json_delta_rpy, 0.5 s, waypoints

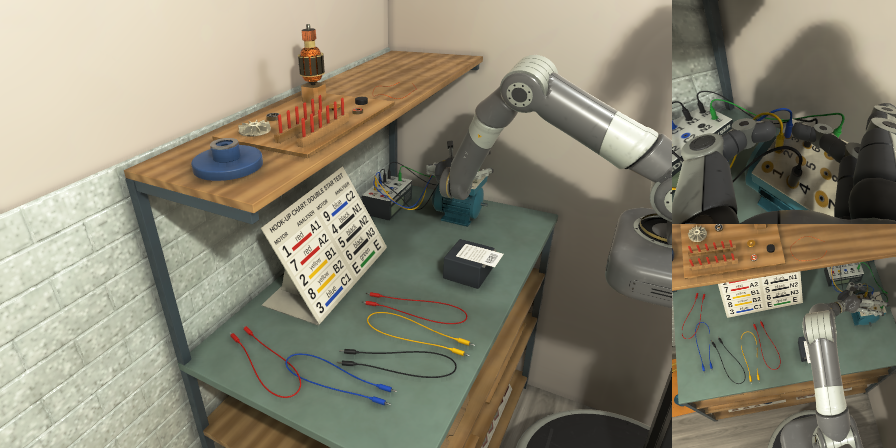R 692 -367 198, 37 -90 -21, -91 -40 9, 19, tips 0 -22 158, 30 118 163, 0 20 161, -30 125 157. Base. Camera 160 1200 910, 47 -73 -49, -86 -51 -6

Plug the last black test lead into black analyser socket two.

{"arm": {"position": {"x": -27.1, "y": 85.1, "z": 24.8}, "rotation": {"roll": -0.8, "pitch": 5.2, "yaw": 2.8}, "thumb": {"thumb_x": 0.0, "thumb_y": -0.8, "thumb_z": 0.5}, "index": {"index_x": 0.0, "index_y": 6.7, "index_z": -6.5}, "middle": {"middle_x": 0.0, "middle_y": 0.1, "middle_z": -0.1}, "ring": {"ring_x": 0.0, "ring_y": 0.0, "ring_z": -0.1}}}
